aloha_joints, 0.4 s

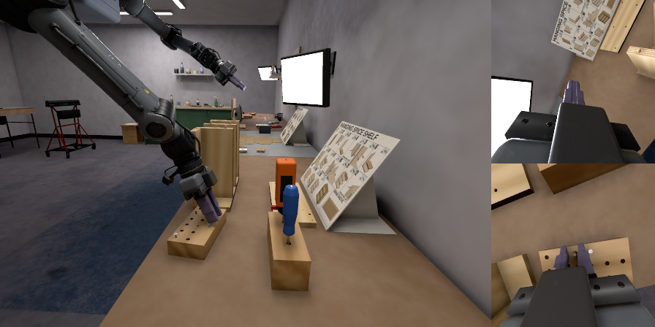R joints 24 42 -74 69 -10 -33 97, 446 -350 918, 41 -11 -90, -27 -96 0, 20. L joints 49 62 -82 114 -6 -33 8, 549 193 1254, 74 -34 -58, -64 -12 -76, 0. Torso joints 780. Base. Camera 480 -922 1227, 8 96 -28, 100 -8 2
[0.864, 1.076, -1.437, 1.994, -0.102, -0.571, 0.145, 0.00, 0.412, 0.738, -1.284, 1.200, -0.183, -0.581, 1.687, 0.21, 0.780, 0.000, 0.000, 0.000]

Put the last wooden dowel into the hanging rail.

[0.864, 1.076, -1.437, 1.994, -0.103, -0.570, 0.146, 0.00, 0.415, 0.736, -1.280, 1.196, -0.198, -0.583, 1.689, 0.01, 0.780, 0.000, 0.000, 0.000]
